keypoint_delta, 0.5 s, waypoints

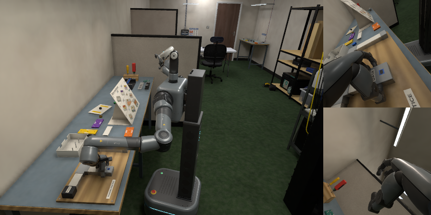R -27 433 2056, -27 48 84, -39 -85 36, 31, tips 17 14 108, 27 79 110, 6 44 75, -13 40 67. L -289 782 849, 14 99 2, 13 0 -99, 27, tips 18 -17 109, 27 -76 109, 6 -45 63, -14 -42 57. Base. Camera 1626, 1 42 91, 100 -2 0

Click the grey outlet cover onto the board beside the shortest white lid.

R499500499t500500500i500500500m500500500r500500500 L500501500501499490498499510t500509506i500492507m500500502r500501502 B500500500
